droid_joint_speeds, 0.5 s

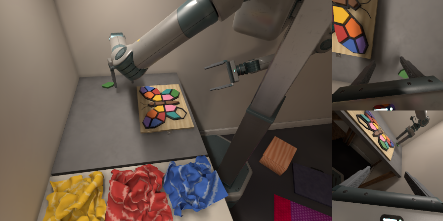R joints -46 23 -25 116 117 -1 13, 233 -86 57, 74 54 -41, 65 -39 66, 128. L joints 40 35 -56 81 52 -84 13, 603 285 43, -1 -1 -100, 39 92 -1, 91. Torso joints 926. Base. Camera -126 853 691, 42 -59 -69, -78 -62 5

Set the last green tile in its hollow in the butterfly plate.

[0.00, 0.00, 0.00, 0.00, 0.00, 0.00, 0.00, 0.00, 0.25, -0.27, 0.00, -0.86, 0.06, 0.21, -0.62, 0.29, 0.000, 0.000, 0.000, 0.000]
